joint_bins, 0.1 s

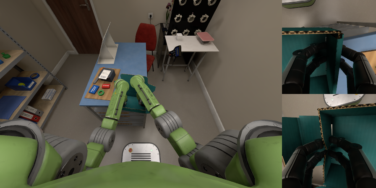R joints -28 -4 75 23 43 -137 -2, 452 -40 877, -15 -25 -96, 14 95 -27, 0, tips 17 -7 146, 18 6 145, -18 4 144, -18 -9 146. L joints -11 -22 68 55 32 -126 -46, 471 174 858, 3 20 -98, 16 97 21, 6, tips 19 10 145, 18 -12 145, -18 -12 145, -18 10 145. Torso joints 742. Base. Head 0 57. Camera 100 1 1575, 54 0 -84, 0 -100 0

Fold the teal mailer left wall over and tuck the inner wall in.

128 128 128 128 128 128 128 0 128 128 128 128 128 128 128 128 128 128 128 128 130 125 130 132 130 130 126 0 128 128 128 128 128 128 128 128 128 128 128 128 128 128 128 128 128 128
